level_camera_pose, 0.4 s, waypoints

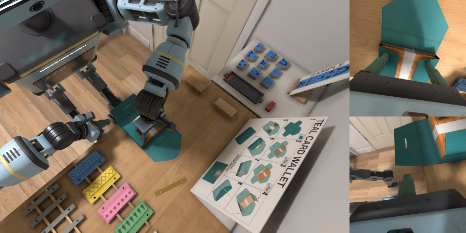R -237 737 297, 46 71 54, 77 -1 -64, 0. L -40 687 256, 0 100 -1, -69 -1 -73, 98. Base. Camera 1510, 7 91 41, 100 -8 0
R441684324546571554577499436000 L490672314500600499431499427098 B500500500

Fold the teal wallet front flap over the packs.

R446684330546571554577499436000 L490675314500600499431499427099
